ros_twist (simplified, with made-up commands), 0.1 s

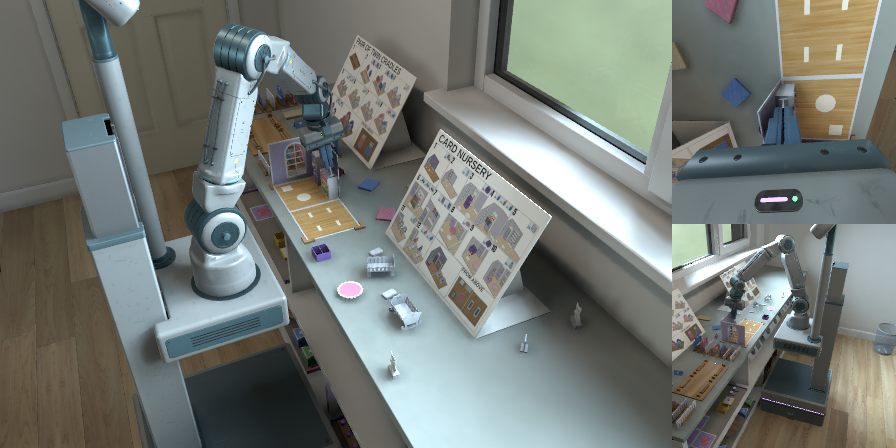R 424 237 828, 14 0 -99, -99 -1 -14, 1. Base. Camera -110 -1229 1710, 29 77 -57, 92 -38 -5

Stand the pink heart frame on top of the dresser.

twist: {linear: {x: 0.000, y: 0.000, z: 0.000}, angular: {x: 0.00, y: 0.00, z: 0.00}}
gripper: {position: 0.003}
cmd_vel: {linear: {x: 0.000, y: 0.000}, angular: {z: 0.00}}
